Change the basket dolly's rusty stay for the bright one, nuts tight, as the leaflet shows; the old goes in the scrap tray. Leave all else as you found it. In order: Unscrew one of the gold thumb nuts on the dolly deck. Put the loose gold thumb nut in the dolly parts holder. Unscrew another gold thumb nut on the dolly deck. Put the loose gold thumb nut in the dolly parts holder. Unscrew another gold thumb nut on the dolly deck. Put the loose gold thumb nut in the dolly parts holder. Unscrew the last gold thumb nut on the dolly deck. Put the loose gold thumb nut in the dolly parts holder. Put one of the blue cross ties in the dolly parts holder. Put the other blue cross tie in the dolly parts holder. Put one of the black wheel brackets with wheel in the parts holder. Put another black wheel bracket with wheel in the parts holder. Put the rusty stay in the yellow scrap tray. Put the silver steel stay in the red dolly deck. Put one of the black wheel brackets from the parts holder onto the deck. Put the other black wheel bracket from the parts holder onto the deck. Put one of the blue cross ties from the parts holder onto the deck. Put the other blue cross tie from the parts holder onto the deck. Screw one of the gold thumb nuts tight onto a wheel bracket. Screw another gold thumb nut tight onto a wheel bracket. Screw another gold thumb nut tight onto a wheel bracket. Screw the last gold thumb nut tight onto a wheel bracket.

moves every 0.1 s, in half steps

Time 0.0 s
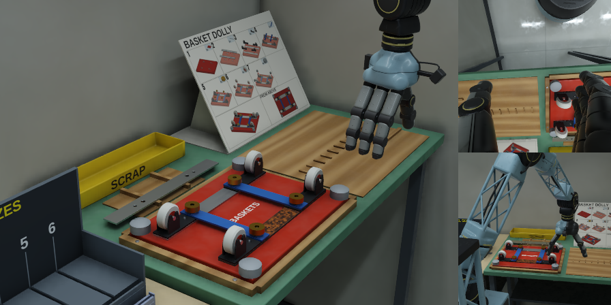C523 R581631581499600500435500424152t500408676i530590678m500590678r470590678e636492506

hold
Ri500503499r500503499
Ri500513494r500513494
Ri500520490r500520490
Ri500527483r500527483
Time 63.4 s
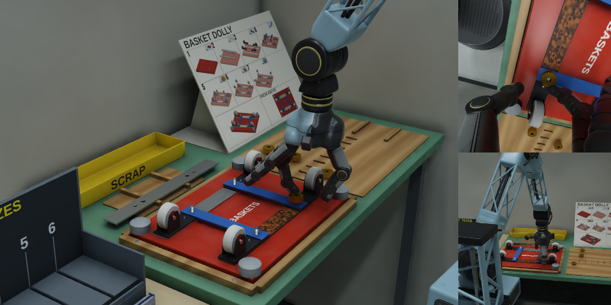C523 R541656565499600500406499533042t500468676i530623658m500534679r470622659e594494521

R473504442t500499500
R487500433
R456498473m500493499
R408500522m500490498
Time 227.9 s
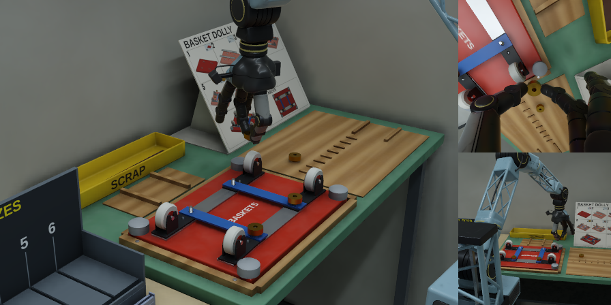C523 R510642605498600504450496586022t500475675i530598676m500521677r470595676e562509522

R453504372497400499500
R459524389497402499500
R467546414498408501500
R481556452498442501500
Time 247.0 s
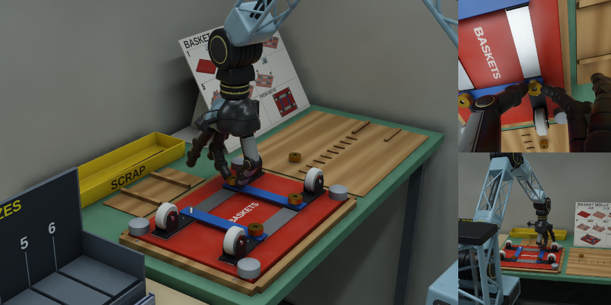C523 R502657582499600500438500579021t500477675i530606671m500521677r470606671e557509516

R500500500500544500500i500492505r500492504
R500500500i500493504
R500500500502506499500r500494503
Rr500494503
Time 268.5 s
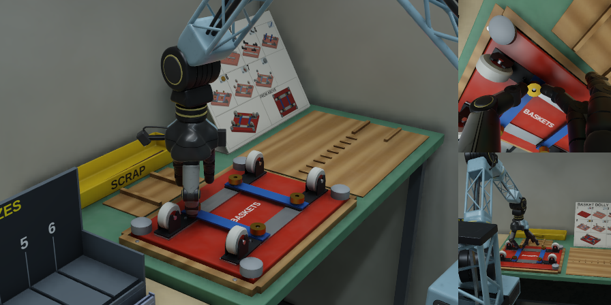C523 R482658552500600501499499600020t500476675i530599675m500520677r470604672e542509491

Rr500493504
hold
hold
R502496499
Rr500498501
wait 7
Rt500516494m500474489
R502494499t500502499m500497499
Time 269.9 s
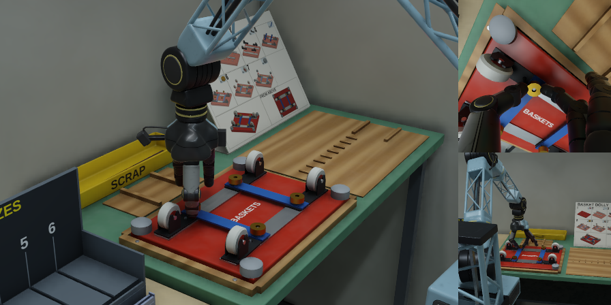C523 R482658552500600501499499600021t500476675i530599675m500520677r470598676e542509491

Rt500499500m500501500
hold
R500496500t500499500
R500498500500494500500m500500499
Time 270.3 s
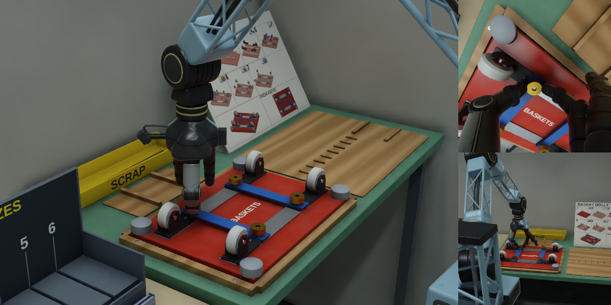C523 R482657552500600501499499600025t500474675i530599675m500523678r470598676e542509490

R500498500500460500500t500496500m500503500
R500500500500422500500t500492500i500512492m500509500r500513492
R500500500497400499500t500493501i500515491m500509500r500516490
R502500499497396499500t500496501i500516490m500505500r500516490
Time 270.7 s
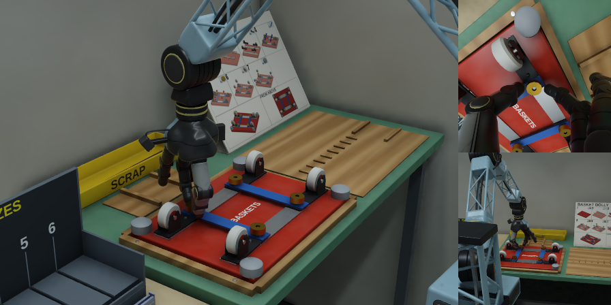C523 R482657552499600501463499593035t500469675i530605671m500528678r470604672e546508496

R500500500500398500500i500514490r500515489
R503500501500404500500t500501500i500510491m500499500r500513490
R500500500500438500500t500505500m500496500
R500502500498476501500m500496500
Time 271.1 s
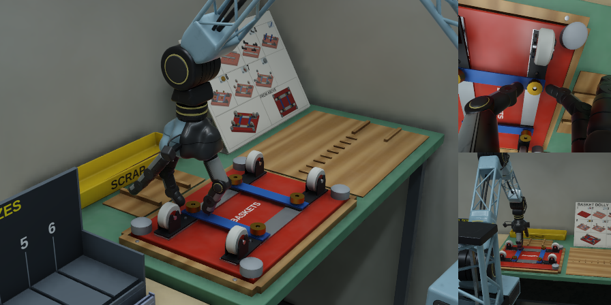C523 R482657552500600501411499545039t500468676i530620662m500530678r470624657e550507503

Rt500505500m500496500
Rt500505500m500496500
Rt500505500m500496500
R500500500t500505500m500496500
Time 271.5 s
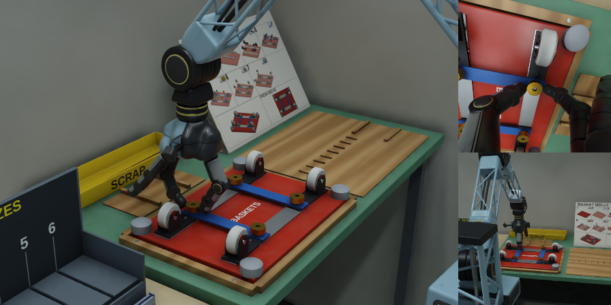C523 R482657552499600500410499543028t500474676i530619662m500525678r470625657e551507504

Rt500499500m500496500
Rt500506498i500505496m500491497r500499501
Rt500518493i500502498m500474489r500496504
R500500500500504500500t500529487i500498502m500460479r500492507
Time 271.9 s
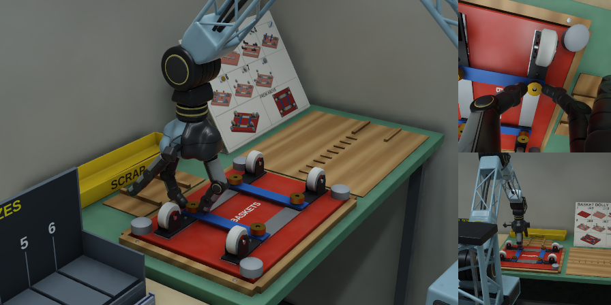C523 R482657552499600500410499544024t500475675i530620661m500523677r470624658e551507504

R500498500500528500500t500531485i500493505m500457476r500491507
R500498500500554500500i500493505m500456476r500492507
R500498500502568499500t500530486i500493505r500492506
R501498502502572499500i500492505r500492505
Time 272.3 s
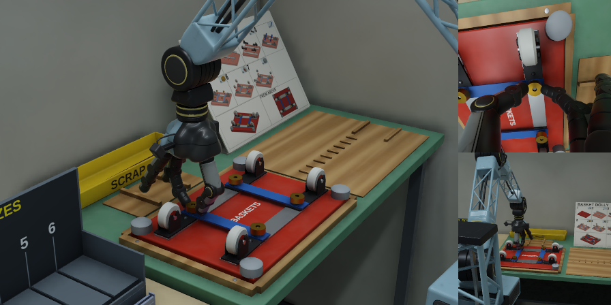C523 R482657552500600500433499574020t500477675i530611668m500521677r470612667e548507500

R500498500500572500500i500492505r500492505
R500498500500568500500i500493504r500493504
R500498500500544500500i500494503r500492504
Ri500495503r500493504
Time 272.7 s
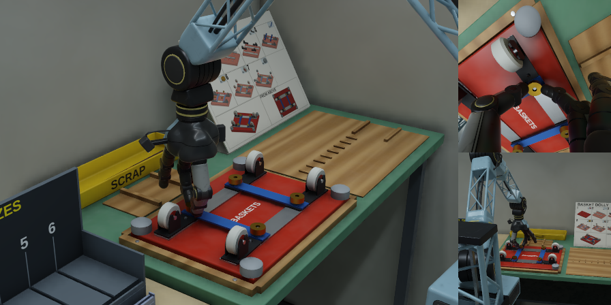C523 R482657552499600500465499594021t500477675i530602673m500521677r470602673e545508495

R501498502500504500500i500495502r500494503
Ri500496502r500495502
R500498500500510500500
R500498500500542500500i500496501r500497501e483506476
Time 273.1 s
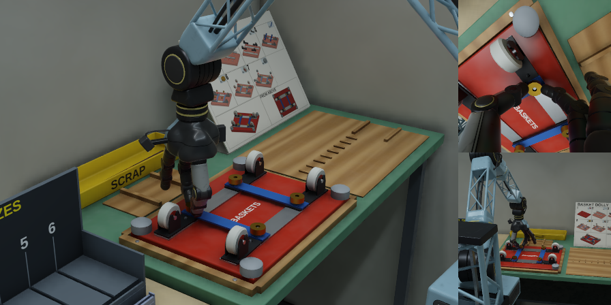C523 R482657552499600500469500595021t500477675i530598675m500521677r470596676e545508495

R500498500500570500500
R498498501502558499500
hold
hold
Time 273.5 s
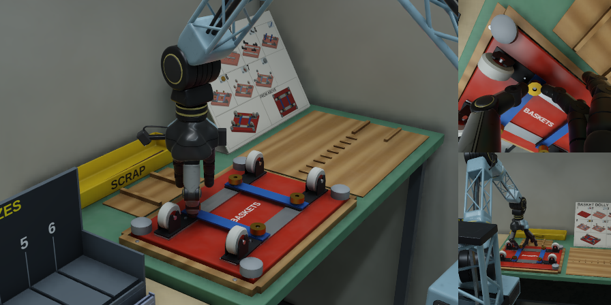C523 R482657552500600501498499600021t500477675i530594676m500521677r470595676e542509490

R500500500500504500500
Rt500523491m500466484
R500498500t500508498m500488496
Rt500499500m500499500
R500498500m500501500
Rt500500499
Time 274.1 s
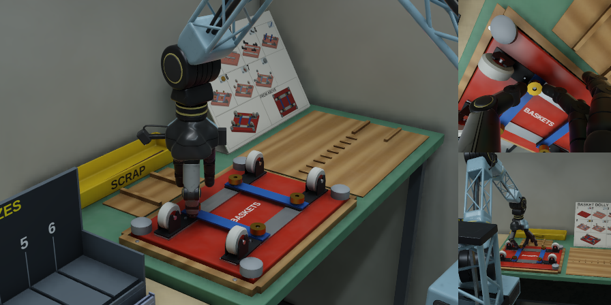C523 R482657552500600501499499600026t500474675i530594676m500524678r470595676e542509490

R500498500t500500499m500500499
R500494500t500500499i500502499m500500499r500502499
R501478502t500496500i500506498m500504500r500505497
R501456502t500490500i500517491m500510500r500515492
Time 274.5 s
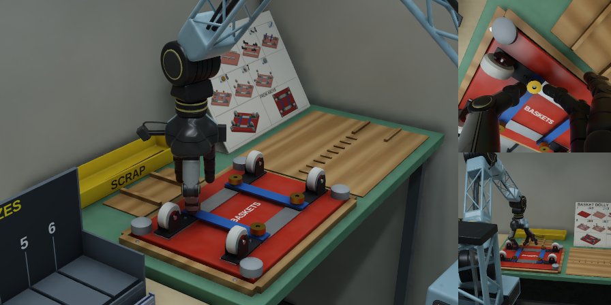C523 R482654552500600501500499600030t500472675i530599674m500526677r470598674e543508490

R504430499t500487501i500520489m500512501r500517490
R508410499500498500500t500487501i500519488m500512501r500520487
R521392499500486500500t500487501i500514490m500511501r500515489
R538388499499470498500t500488500i500508493m500511500
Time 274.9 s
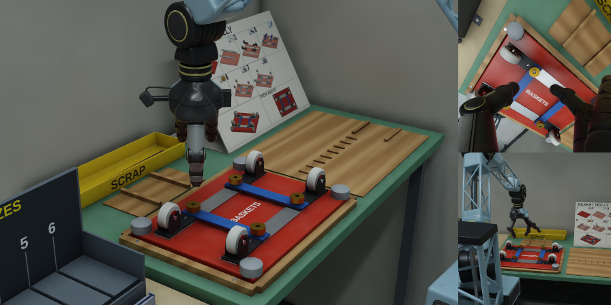C523 R484638552499600501496499600057t500459676i530620662m500539678r470619662e552500486

R567404497497462499500t500488500m500511500r500505496
R595430498497462499500t500492500i500504496r500503498
R614462498497462499500
R615486495499462498500
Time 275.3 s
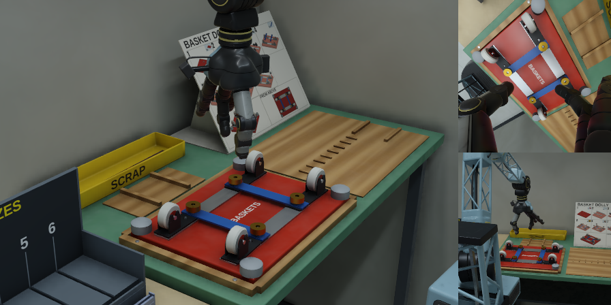C523 R504622551499600501466499594078t500448676i530621660m500550678r470625657e571488484

R596504496499464498500
R570510499499470498500
R536508500499482498500
R513504500
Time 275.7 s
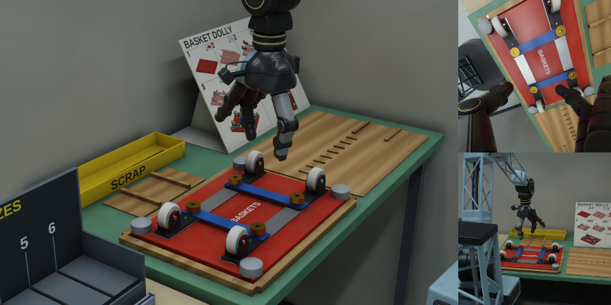C523 R516623551499600501450499587078t500448676i530621660m500550678r470624657e580484483

hold
R500500500499500498500
hold
hold
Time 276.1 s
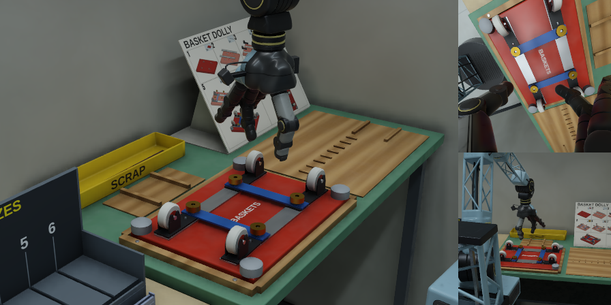C523 R516623551500600500450500586078t500448676i530621660m500550678r470624657e580484483

hold
hold
hold
hold
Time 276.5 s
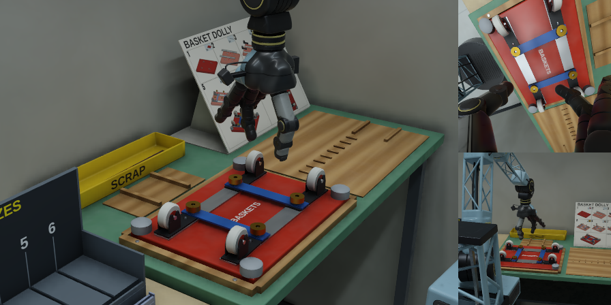C523 R516623551500600500450500586078t500448676i530621660m500550678r470624657e580484483

hold
hold
hold
hold
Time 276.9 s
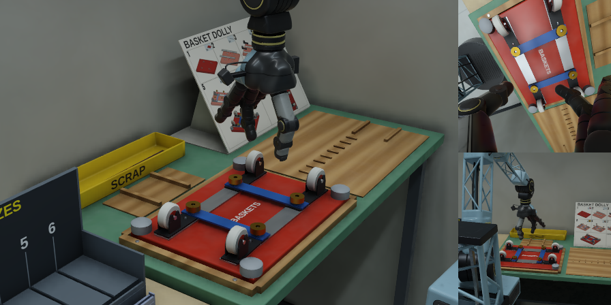C523 R516623551500600500450500586078t500448676i530621660m500550678r470624657e580484483

done
